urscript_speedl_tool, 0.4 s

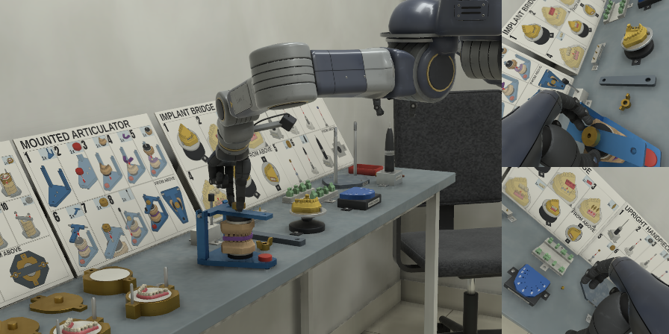R 365 283 2134, 0 100 0, -89 0 46, 68, tips 15 5 124, 23 88 125, 6 88 125, -10 41 66, -21 40 59. L -36 392 1634, 0 100 0, 19 0 -98, 35, tips 14 -22 124, 24 -72 125, 6 -72 125, -10 -40 66, -22 -39 60. Base. Camera 521, 0 19 98, 100 2 0

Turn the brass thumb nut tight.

speedl(in_tool([-0.001, 0.000, 0.001, 0.00, 0.00, 0.00]), a=5) # right
rq_move(73) # right
set_thumb([0.000, 0.000, 0.000]) # right
set_index([0.000, 0.000, 0.000]) # right
set_middle([0.000, 0.000, 0.000]) # right
set_ring([0.000, 0.000, 0.000]) # right
set_little([0.000, 0.000, 0.000]) # right
speedl(in_tool([0.004, -0.001, 0.001, 0.01, 0.00, -1.01]), a=5) # left
rq_move(162) # left
set_thumb([0.000, 0.000, 0.000]) # left
set_index([0.000, 0.000, 0.000]) # left
set_middle([0.000, 0.000, 0.000]) # left
set_ring([0.000, 0.000, 0.000]) # left
set_little([0.000, 0.000, 0.000]) # left
set_base([0.000, 0.000, 0.000])
